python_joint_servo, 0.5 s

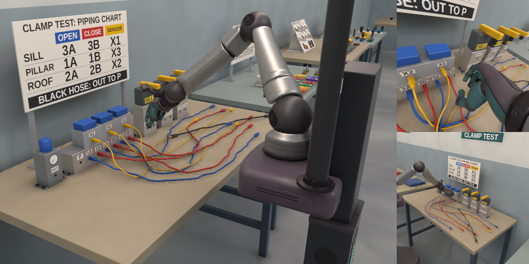R joints 45 54 43 97 57 -32 -42, 671 -152 115, 38 20 -90, 64 -76 10, 12, tips 17 28 106, 18 67 108, 6 43 74, -10 40 66, -21 39 60. Torso joints 743. Base. Camera -227 1044 671, 45 -81 -37, -87 -49 2
arm.servo_j([0.791, 0.938, 0.753, 1.697, 0.998, -0.557, -0.730])
arm.gripper.move(0.012)
arm.move_thumb(0.017, 0.028, 0.106)
arm.move_index(0.018, 0.067, 0.108)
arm.move_middle(0.006, 0.043, 0.074)
arm.move_ring(-0.010, 0.040, 0.066)
arm.move_little(-0.021, 0.039, 0.060)
torso.move(0.743)
base.move(0.000, 0.000, 0.000)

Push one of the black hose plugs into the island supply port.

arm.servo_j([0.954, 1.015, 0.544, 1.418, 0.814, 0.162, -0.975])
arm.move_thumb(0.018, 0.028, 0.106)
arm.move_index(0.018, 0.066, 0.108)
torso.move(0.742)
